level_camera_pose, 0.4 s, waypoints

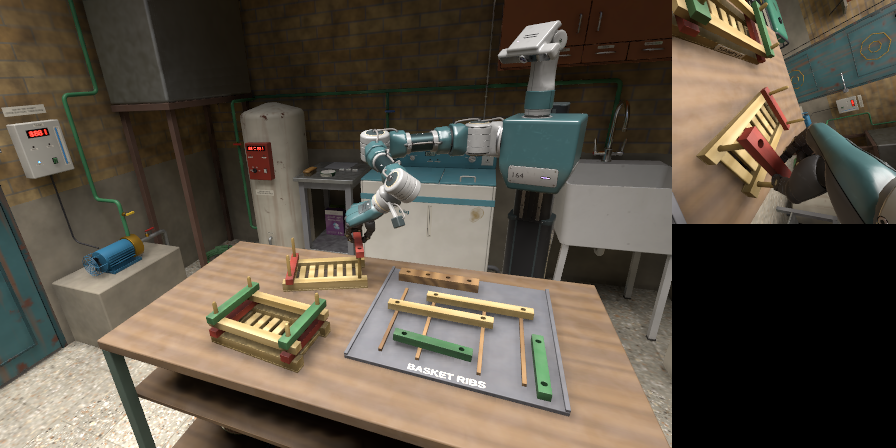R 38 444 964, -5 90 44, -100 -6 0, 7, tips 15 31 124, 16 63 125, 6 43 66, -9 41 59, -20 38 54. Base. Camera 1427, -2 38 93, 100 6 0
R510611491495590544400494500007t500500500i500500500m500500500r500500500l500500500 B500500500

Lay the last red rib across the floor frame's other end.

R509616491495590544400494501000t501510497i502489497r500499500l500501500
